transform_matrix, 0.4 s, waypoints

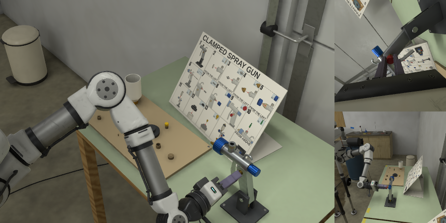R 693 -431 142, 96 -28 0, 10 37 -92, 18. Base. Camera -36 -702 1030, 63 42 -65, 55 -83 -1
matrix: -0.263 0.105 0.959 0.693 -0.884 0.372 -0.283 -0.431 -0.386 -0.922 -0.005 0.142; gripper: 0.018
base: 0.000 0.000 0.000

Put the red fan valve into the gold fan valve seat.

matrix: -0.275 -0.077 0.958 0.692 -0.919 -0.272 -0.285 -0.432 0.283 -0.959 0.004 0.144; gripper: 0.033
